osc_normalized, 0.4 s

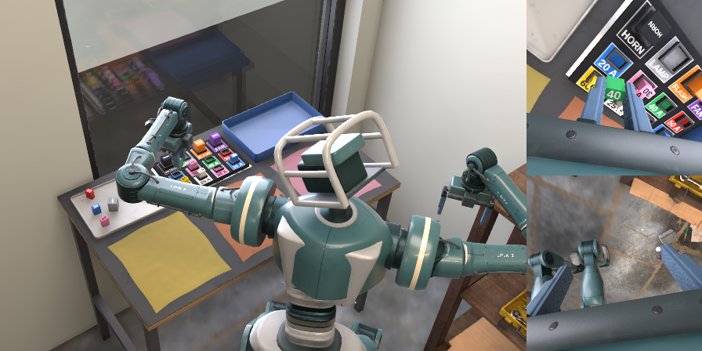R 327 -320 153, 0 0 -100, -1 -100 0, 110. L 323 546 97, 0 0 -100, 99 -10 0, 22. Base. Camera -1021 -112 1493, 69 19 -70, 30 -95 3

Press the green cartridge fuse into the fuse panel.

[0.000, 0.000, 0.000, 0.000, 0.000, 0.000, -1.00, 0.273, -0.156, 0.009, -0.005, 0.000, -0.343, 1.00, 0.000, 0.000, 0.000]
